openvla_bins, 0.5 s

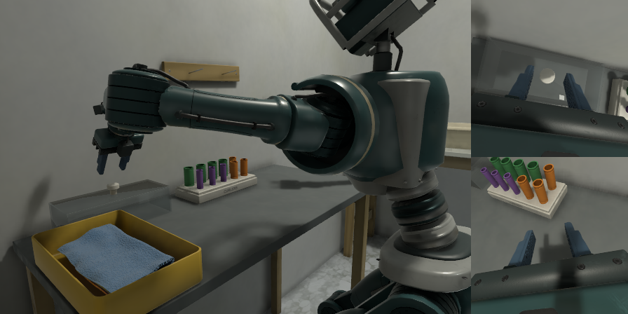R 190 -23 1175, -79 57 21, 12 -20 97, 50. L -332 27 853, -40 74 55, 68 -16 71, 50. Base. Camera 345, -2 -98 -20

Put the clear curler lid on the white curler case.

132 128 130 130 117 133 116 128 128 128 128 128 128 117 128 128 128
